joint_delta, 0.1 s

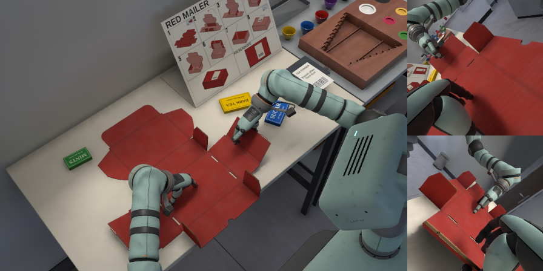R joints 45 45 -22 89 120 -93 -26, 519 -181 51, 2 16 -99, 11 98 16, 25, tips 13 11 90, 14 60 91, 5 37 62. L joints 57 31 -38 81 107 -90 -23, 525 58 11, 0 -1 -100, 3 100 -1, 59, tips 12 9 103, 12 -87 104, 5 -37 57. Torso joints 212. Base. Camera 34 432 1116, 44 -41 -80, -69 -72 -1

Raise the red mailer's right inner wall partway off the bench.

R518493484504482492523497t500501500i501495500m499500500 L497495496490493502492485t501498501i501502501m500500503 B500500500
